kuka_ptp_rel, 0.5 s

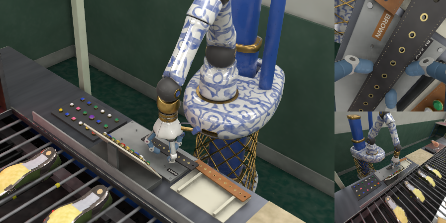R joints -11 24 -18 123 13 35 2, 434 -33 31, 0 0 -100, 95 -31 0, 48, tips 0 -34 135, 26 16 134, -26 16 134. Torso joints 465. Base. Camera 1563 471 1068, -75 -34 -57, -42 91 2

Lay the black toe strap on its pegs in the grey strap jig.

PTP_REL {A1 2.79, A2 -0.73, A3 -0.05, A4 2.04, A5 0.40, A6 -1.43, A7 -3.47}
GRIP(33.1)
